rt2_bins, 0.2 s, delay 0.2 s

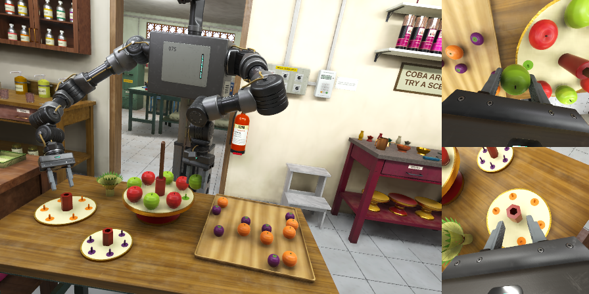R 501 -298 90, 32 56 -77, 86 -50 0, 46. L 367 181 163, 0 0 -100, -20 -98 0, 54. Base. Camera 1208 440 578, -94 -20 -29, -25 96 13

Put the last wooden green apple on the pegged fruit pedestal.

0 128 128 128 128 128 128 148 127 125 124 128 128 128 153 128 128 128
